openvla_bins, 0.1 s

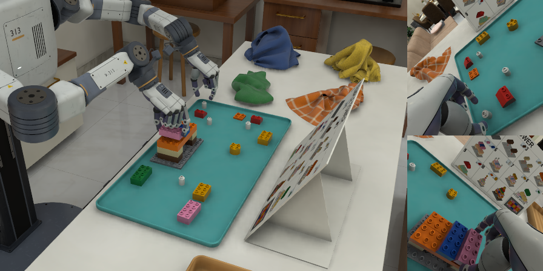R -88 -17 1345, -2 85 53, 92 23 -32, 39, tips 16 10 124, 15 83 125, 6 45 62, -10 43 56, -22 42 51. L 3 -135 1620, -2 85 53, -90 -25 36, 20, tips 15 -22 125, 16 -71 125, 6 -44 74, -10 -40 66, -21 -39 59. Camera 800, 2 -85 -53

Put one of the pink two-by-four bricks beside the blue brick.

128 129 129 128 128 128 63 128 128 128 128 128 128 128 128 128 128 128 128 128 128 128 128 128 128 128 128 128 47 127 129 128 127 126 128 128 128 128 128 128 128 128 128 128
